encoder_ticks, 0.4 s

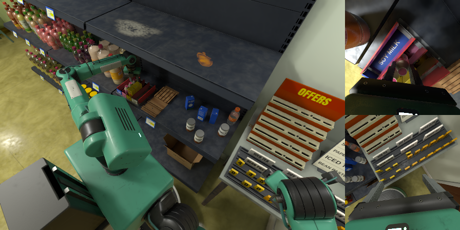R joints 131 85 -79 132 -73 113 -120, 357 -409 372, 41 -9 -91, -21 -98 0, 110. L joints 74 84 -77 94 88 -87 49, 502 601 68, 0 0 -100, 63 -77 0, 37. Torso joints 442. Base. Camera 39 -248 916, 43 41 -81, 71 -70 2
3538,3015,1152,3548,1217,3336,685,110,2886,3000,1177,3117,3049,1057,2610,37,442,0,0,2048

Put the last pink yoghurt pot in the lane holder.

3538,3015,1152,3548,1217,3336,685,110,2883,2999,1176,3116,3048,1062,2609,33,442,0,0,2048
